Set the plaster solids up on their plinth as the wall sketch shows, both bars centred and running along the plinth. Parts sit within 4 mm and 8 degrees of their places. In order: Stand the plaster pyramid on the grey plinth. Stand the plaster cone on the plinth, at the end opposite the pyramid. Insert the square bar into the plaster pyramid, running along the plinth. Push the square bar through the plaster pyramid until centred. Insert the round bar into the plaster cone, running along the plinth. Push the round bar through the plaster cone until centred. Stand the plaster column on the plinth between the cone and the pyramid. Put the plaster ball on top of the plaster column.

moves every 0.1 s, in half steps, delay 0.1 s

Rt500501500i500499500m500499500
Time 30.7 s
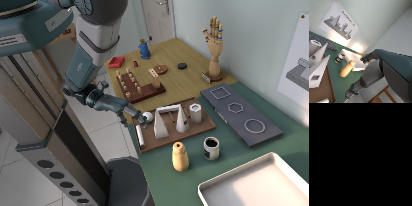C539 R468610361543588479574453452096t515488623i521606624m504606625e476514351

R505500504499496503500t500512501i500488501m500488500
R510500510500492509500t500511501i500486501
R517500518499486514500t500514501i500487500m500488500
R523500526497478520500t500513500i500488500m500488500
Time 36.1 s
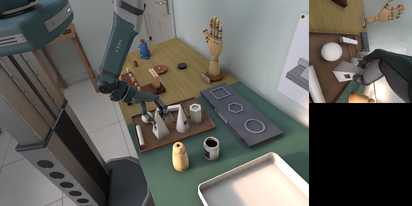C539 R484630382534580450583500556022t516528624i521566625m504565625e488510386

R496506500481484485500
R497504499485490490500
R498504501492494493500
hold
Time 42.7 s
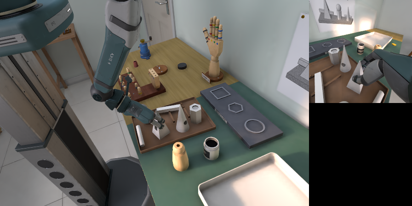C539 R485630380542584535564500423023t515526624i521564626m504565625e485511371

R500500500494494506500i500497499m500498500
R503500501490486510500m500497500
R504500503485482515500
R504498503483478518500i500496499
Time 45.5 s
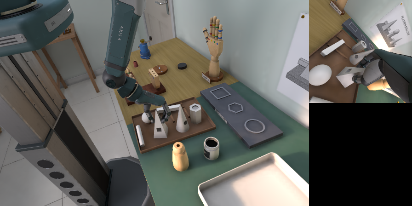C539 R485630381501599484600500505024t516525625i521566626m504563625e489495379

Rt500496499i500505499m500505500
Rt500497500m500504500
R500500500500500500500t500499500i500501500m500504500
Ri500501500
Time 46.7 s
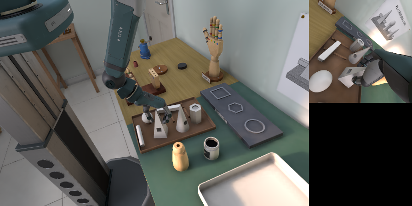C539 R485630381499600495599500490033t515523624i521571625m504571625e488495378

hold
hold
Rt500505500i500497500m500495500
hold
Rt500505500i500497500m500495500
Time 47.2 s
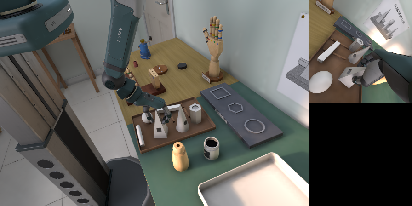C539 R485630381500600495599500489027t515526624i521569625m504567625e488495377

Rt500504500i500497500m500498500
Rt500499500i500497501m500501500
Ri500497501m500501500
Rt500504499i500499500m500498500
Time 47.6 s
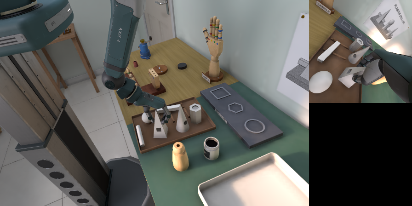C539 R485630381500600495599500489025t515526625i521566626m504567625e488495377

Rt501513497i500495498m500495499
Rt501520495i499491497m500493498
Rt501520494i499489496m500493497
R502490499i499488496m501492497
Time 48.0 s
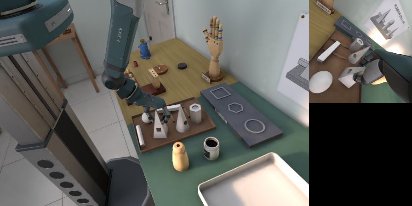C539 R485630381500600495599500489021t516530624i521566625m504566625e488495377

R500476500
R500464500
R500462500m500492497
R500472500
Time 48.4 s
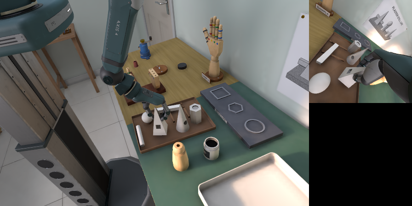C539 R485623381500600495599500489021t515529624i521565625m504565625e488489377

R500486500
hold
hold
hold
R500476500
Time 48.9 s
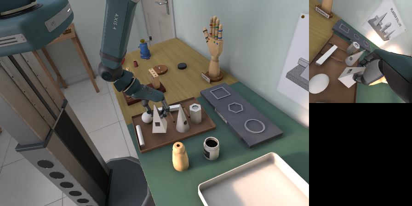C539 R485622381500600495599500489021t515529624i521565625m504565625e488487377

R500450500
R500422500
R501402502
R507392505501498502500
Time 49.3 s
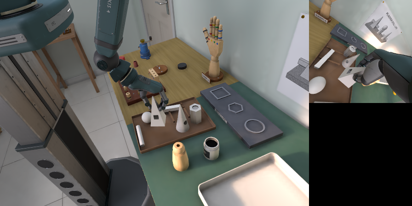C539 R485607381500600495599500489021t515529624i521565625m504565625e485471378

R519396510499494503500
R541422526498488501500
R563454541498482501500
R580494552498480501500
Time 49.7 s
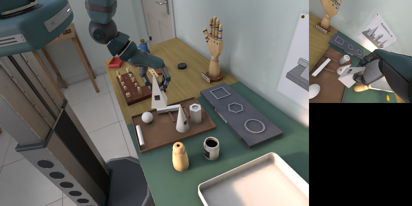C539 R493590386499600494600501498021t515529624i521565625m504565625e477450385

R588524557500480500500
R589542559500480500500
R586548558500482500500
R584550559499484498500
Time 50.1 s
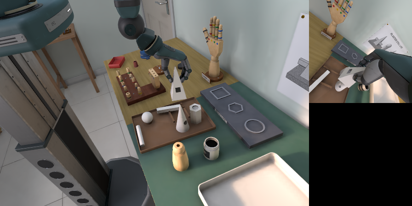C539 R512598398499600493599502512021t515529624i521565625m504565625e481456394

R583548557499484498500
R583548557499486498500
R583548557499488498500
R586548558499488498500
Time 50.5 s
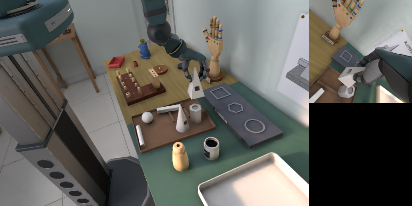C539 R530608410500600492597501522021t515529624i521565625m504565625e485469402

R585548556499488498500
R582548556500490500500
R576544552500490500500
R562536544499492498500
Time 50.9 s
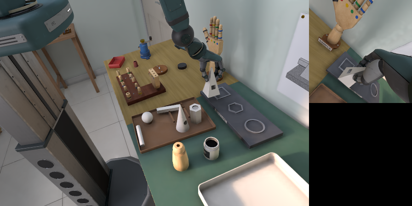C539 R547619422500600491595502530021t515529624i521565625m504565625e488484408

R547526532499494498500
R531518520
R520510512
R510504506
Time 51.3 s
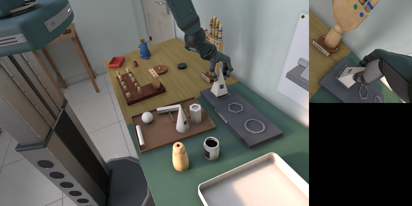C539 R555623426501600491594502533021t515529624i521565625m504565625e488492410

hold
Rt500519494i500489497
hold
hold
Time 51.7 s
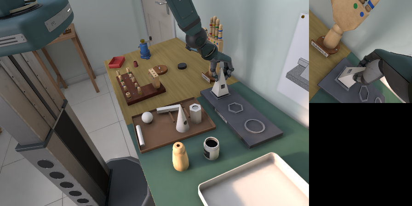C539 R555623427501600491595502533021t515529624i521565625m504565625e488492410

R499504498499500498500
R499510498
R500512500
R500510500500500500500
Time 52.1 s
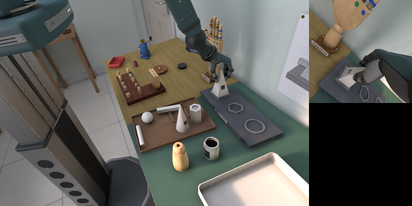C539 R555625427502600491594501533021t515529624i521565625m504565625e488494410

hold
hold
hold
R500500500t501515496i500492498m500494498
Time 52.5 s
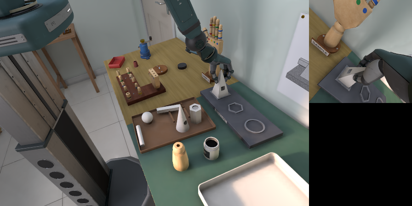C539 R555626427502600491594501533021t515529624i521565625m504565625e488495410

Rt500505499i500497499m500498499
Rt500499500i500501500m500501500
Rt500497500i500503500m500503500
Rt500495500i500505500m500505500
Rt500491500i500509500m500508500
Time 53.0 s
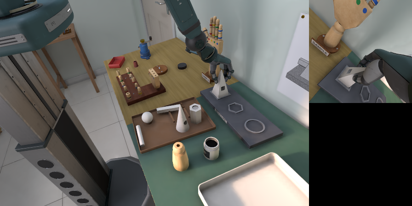C539 R555626427502600491594501533026t515527625i521568625m504568625e488495410

Rt500493500i500506500m500506500
Ri500503500
hold
hold
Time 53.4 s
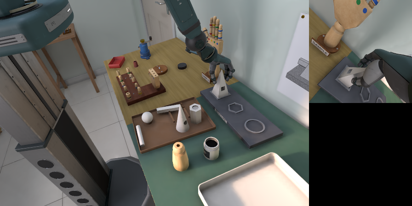C539 R555626427502600491594501533040t515519624i521574625m504574625e488495410

R500496500
R500478500
R500454500
R499428498
R495416496
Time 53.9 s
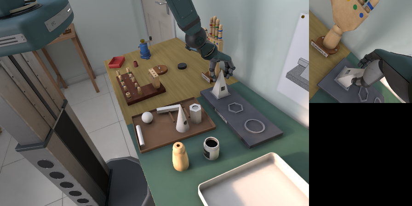C539 R555619427502600491594501533040t515519624i521574625m504574625e488486410

R488426491
R480448484500502500500
R463472465500504500500
R443488449500508500500
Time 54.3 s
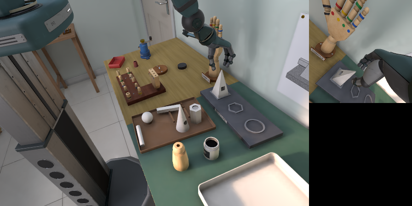C539 R552605424503600491595501532040t515519624i521574625m504574625e486473408

R426498435500510500500
R420502427500512500500
R416506425498512501500
R415508423498514501500
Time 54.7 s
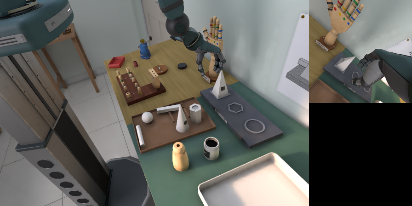C539 R536605410502600491597500524040t515519624i521574625m504574625e485467401

R417508422500514500500
R418510424500516500500
R420514427500516500500
R426520431498516501500
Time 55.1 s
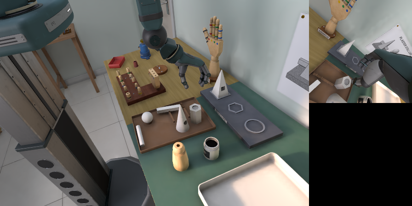C539 R518607395502599490599500513040t515519624i521574625m504574625e485466391

R444524446498512501500
R463526465500508500500
R483518482500504500500
hold
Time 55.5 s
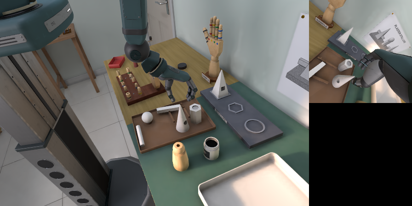C539 R508612385501599489600500505040t515519624i521574625m504574625e486471385

R499500498500500500500
hold
R500504500
R502522499
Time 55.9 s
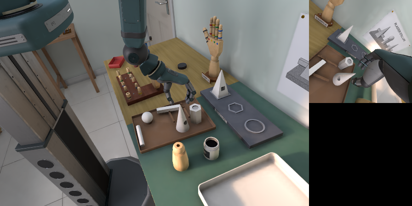C539 R507612385501599489600500505040t515519624i521574625m504574625e486472385

R502542499
R499562498
R499570498
R500560500
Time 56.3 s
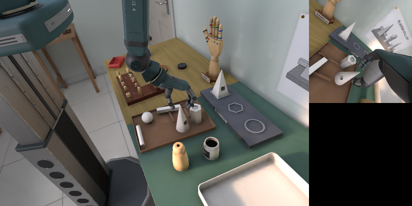C539 R507622385500599489600500505040t515519624i521574625m504574625e489484384

R500540500
R500520500
R500506500
hold
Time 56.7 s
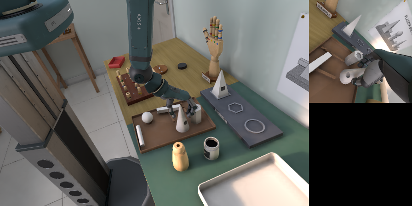C539 R508630385501599489600500505040t515519625i521574625m504574625e489489384

hold
Rt501507500i500496500m500495500
hold
Ri500496500m500495500
Rt500505500i500496500m500495500
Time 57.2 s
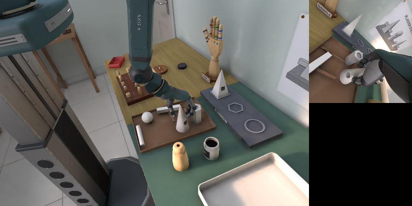C539 R507630385501599489600500505031t515525625i521571625m504570625e489489384

Rt500504500i500496500m500495500
Rt500504500i500496500m500495500
Rt500505500i500496500m500494500
Rt499500500i500496500m500494500
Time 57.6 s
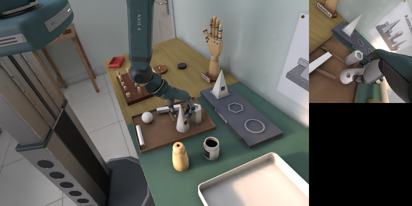C539 R507630385501599489600500505022t516529625i521567625m504565626e489489384

Rt500501499i499500500m500499499
Rt500508497i500497499m500498498
Rt501516496i500494498m501497498
Rt501519495i500490497m501494498
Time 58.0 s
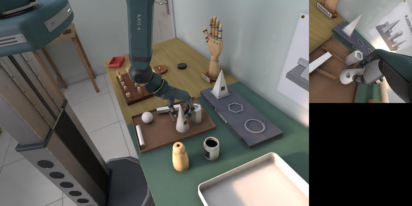C539 R507630385501599489600500505020t516530624i521565625m504564625e489489384

R500490500t501517495
R500474500i499490497m500493497
R500464500m500492497
R500462500t500510497i499493498m500494498
